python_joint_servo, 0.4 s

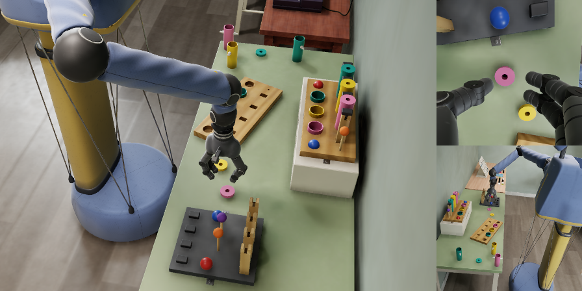R joints 95 59 -126 107 -58 -7 -39, 646 -451 115, 0 1 -100, -99 10 0, 46, tips 0 -35 176, 15 34 178, -15 34 178. Torso joints 872. Base. Camera 946 -1529 1353, -20 68 -70, 96 29 1
arm.servo_j([1.655, 1.038, -2.200, 1.867, -1.017, -0.120, -0.686])
arm.gripper.move(0.046)
arm.move_thumb(0.000, -0.035, 0.176)
arm.move_index(0.015, 0.034, 0.178)
arm.move_middle(-0.015, 0.034, 0.178)
torso.move(0.872)
base.move(0.000, 0.000, 0.000)

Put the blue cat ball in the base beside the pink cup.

arm.servo_j([1.658, 1.108, -2.218, 1.746, -0.996, -0.065, -1.043])
arm.move_middle(-0.015, 0.033, 0.178)
